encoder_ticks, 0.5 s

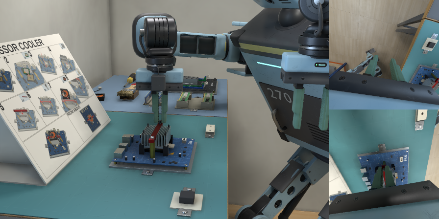R joints 129 15 -81 86 94 -99 -166, 532 -27 78, 0 1 -100, -85 52 1, 8. L joints 144 68 -83 123 111 -107 113, 400 313 148, 0 0 -100, 81 -59 0, 34. Torso joints 289. Base. Camera 912 748 348, -43 -86 -28, -89 45 1
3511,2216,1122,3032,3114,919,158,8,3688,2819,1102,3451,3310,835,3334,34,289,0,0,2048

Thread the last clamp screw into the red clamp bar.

3509,2217,1121,3033,3112,921,158,0,3688,2819,1102,3451,3310,835,3334,34,289,0,0,2048
